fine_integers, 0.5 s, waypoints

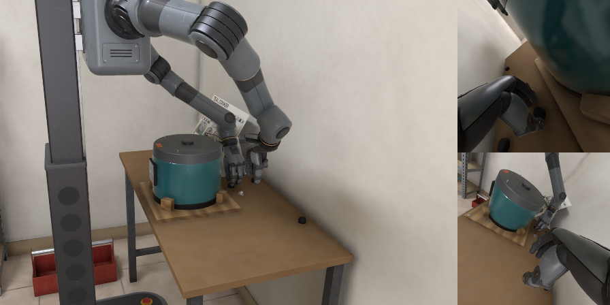R 412 -248 203, 1 0 -100, 17 98 0, 42, tips 16 18 124, 26 76 125, 6 76 125, -13 40 66. L 494 118 31, 0 0 -100, -9 100 0, 34, tips 17 -22 123, 26 -72 124, 6 -72 124, -13 -41 67. Base. Camera -116 -1300 682, 36 87 -33, 93 -37 5
41188,-24838,20317,2748,31235,24,4206,1632,1752,12389,2616,7586,12504,560,7630,12523,-1310,4012,6639,49435,11777,3093,1376,-31377,50,3389,1668,-2173,12301,2584,-7222,12438,560,-7200,12413,-1313,-4050,6662,0,0,0

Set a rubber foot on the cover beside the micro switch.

41192,-24828,20313,2744,31237,24,4195,1626,1693,12389,2585,7650,12502,560,7623,12526,-1314,4011,6649,49384,11784,1778,1370,-31395,33,3410,1675,-2151,12303,2627,-7224,12437,560,-7206,12409,-1315,-4050,6672,6,0,2
